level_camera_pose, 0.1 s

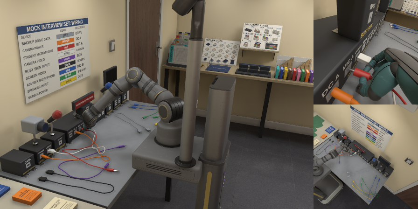R -381 774 1543, -49 85 20, 37 0 93, 3, tips 13 26 90, 16 46 92, 5 37 53. Base. Camera 806, 1 36 93, 100 -4 0
R405694636451585520537500593003t500500500i500500500m500500500 B500500500

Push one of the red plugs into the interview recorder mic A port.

R403693636451585520537500593000t503517491i504481486
